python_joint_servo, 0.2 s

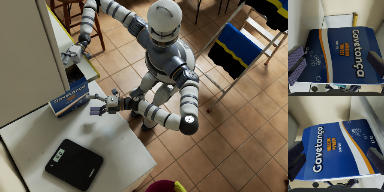R joints 146 70 48 123 -43 20 55, 536 -174 970, 81 58 -2, -8 9 -99, 120. L joints 137 47 62 125 -6 38 17, 539 44 967, 81 -58 -10, 4 -12 99, 120. Torso joints 369. Camera 732 514 1982, -39 -31 -87, -79 60 14
right.servo_j([2.556, 1.218, 0.832, 2.155, -0.745, 0.345, 0.951])
right.gripper.move(0.120)
left.servo_j([2.394, 0.817, 1.078, 2.181, -0.108, 0.671, 0.301])
left.gripper.move(0.120)
torso.move(0.369)

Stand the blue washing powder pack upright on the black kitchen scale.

right.servo_j([2.558, 1.158, 0.785, 2.177, -0.642, 0.502, 0.867])
left.servo_j([2.286, 0.753, 1.126, 2.176, -0.227, 0.866, 0.339])
torso.move(0.370)
